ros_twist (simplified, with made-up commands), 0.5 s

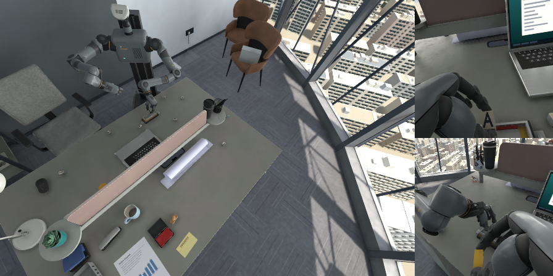R 543 -59 272, -56 18 -81, 49 86 -14, 11, tips 17 27 123, 25 65 125, 6 45 64, -14 43 57. L 614 141 93, 31 -30 -90, -54 -84 9, 12, tips 17 -27 123, 25 -65 124, 6 -45 64, -14 -43 57. Base. Camera 1637 402 1358, -49 14 -86, 11 99 10

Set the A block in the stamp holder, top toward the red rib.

right_twist: {linear: {x: 0.000, y: 0.000, z: 0.000}, angular: {x: 0.00, y: 0.00, z: 0.00}}
right_gripper: {position: 0.000}
right_thumb: {thumb_x: 0.000, thumb_y: 0.000, thumb_z: 0.000}
right_index: {index_x: 0.000, index_y: 0.000, index_z: 0.000}
right_middle: {middle_x: 0.000, middle_y: 0.000, middle_z: 0.000}
right_ring: {ring_x: 0.000, ring_y: 0.000, ring_z: 0.000}
left_twist: {linear: {x: 0.004, y: -0.012, z: -0.022}, angular: {x: 0.01, y: -0.02, z: -0.02}}
left_gripper: {position: 0.000}
left_thumb: {thumb_x: 0.000, thumb_y: 0.000, thumb_z: 0.000}
left_index: {index_x: 0.000, index_y: 0.000, index_z: 0.000}
left_middle: {middle_x: 0.000, middle_y: 0.000, middle_z: 0.000}
left_ring: {ring_x: 0.000, ring_y: 0.000, ring_z: 0.000}
cmd_vel: {linear: {x: 0.000, y: 0.000}, angular: {z: 0.000}}
